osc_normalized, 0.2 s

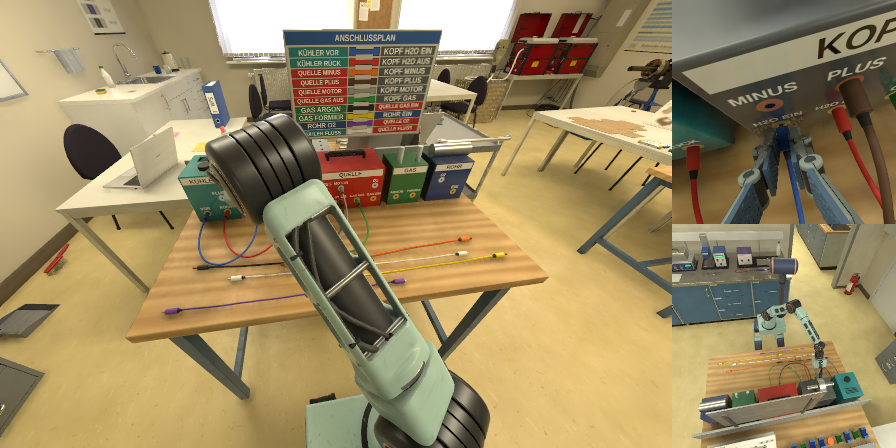R 673 303 58, 56 -1 -83, 0 -100 1, 14. Base. Head -9 41. Camera 1 122 547, 74 -11 -66, -15 -99 0

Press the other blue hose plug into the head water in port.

[0.050, -0.002, -0.001, 0.002, -0.001, 0.008, 1.00, -0.003, 0.000, 0.001, 0.000, 0.000]
